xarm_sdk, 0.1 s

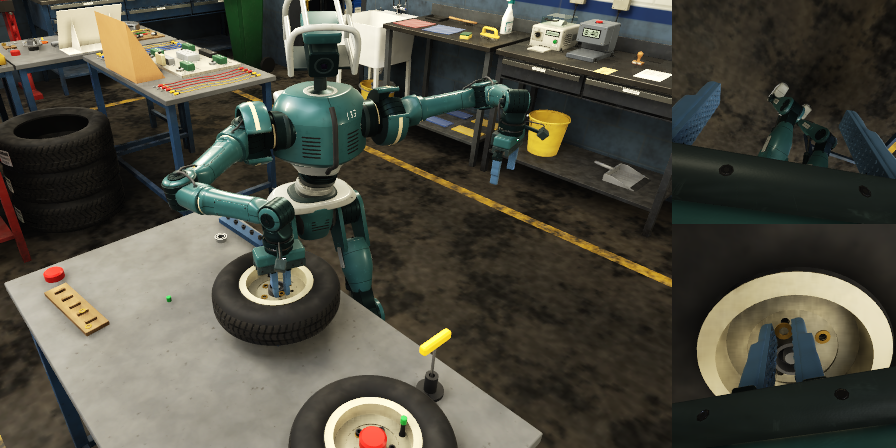R 517 -276 123, 0 0 -100, 0 -100 0, 15. L 373 428 245, 0 0 -100, 52 -85 0, 110. Base. Camera 1487 -519 922, -79 31 -53, 36 93 1
right.set_servo_cartesian([516.7, -275.8, 123.3, -179.8, 0.1, 0.2])
right.set_gripper_position(119)
left.set_servo_cartesian([373.2, 428.3, 244.9, -179.9, -0.1, 31.5])
left.set_gripper_position(850)
base.move(0.0, 0.0, 0.0)

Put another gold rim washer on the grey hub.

right.set_servo_cartesian([516.3, -275.5, 120.3, -179.8, 0.1, 0.4])
right.set_gripper_position(104)
base.move(0.2, 0.1, 0.0)
